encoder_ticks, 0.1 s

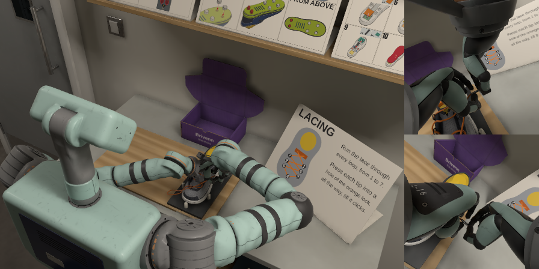R joints 66 44 -71 100 76 -83 103, 491 -88 126, -20 15 -97, 98 -3 -20, 0, tips 15 33 90, 16 43 91, 6 37 53. L joints 38 13 -47 97 23 -72 88, 495 -71 127, 20 -44 -88, -97 5 -24, 3, tips 14 -28 90, 15 -51 92, 6 -36 62. Torso joints 359. Base. Camera -366 -492 1150, 66 37 -65, 49 -87 0
2800,2551,1236,3188,2908,1108,3216,0,15,33,90,16,43,91,6,37,53,2475,2192,1516,3151,2315,1226,3053,3,14,-28,90,15,-51,92,6,-36,62,359,0,0,2048

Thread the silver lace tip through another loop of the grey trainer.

2800,2551,1236,3188,2908,1108,3217,0,15,37,87,17,38,89,6,37,53,2478,2192,1512,3149,2319,1226,3048,4,14,-28,90,14,-51,92,6,-37,62,359,0,0,2048
